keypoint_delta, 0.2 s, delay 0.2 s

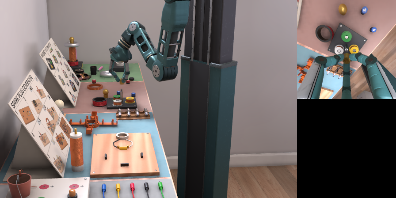R -121 544 1930, 0 100 0, 100 0 8, 15, tips 0 -16 151, 14 8 151, -13 8 151. Base. Camera 1470, 0 31 95, 100 -1 0

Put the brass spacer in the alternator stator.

R498517503514500501485500499t500510495i486493492m512493493 B500500500
